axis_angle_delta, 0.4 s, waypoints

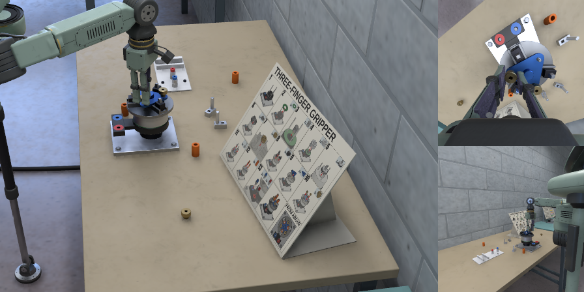R 626 -96 159, 0 0 -100, 26 96 0, 22. Base. Camera 923 -1683 1139, -5 81 -58, 100 8 3

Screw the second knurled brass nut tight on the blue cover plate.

position: 0.0 0.1 0.0; rotation: 0.00 0.00 -1.00 56.5; gripper: 1.4
base: 0.0 0.0 0.0
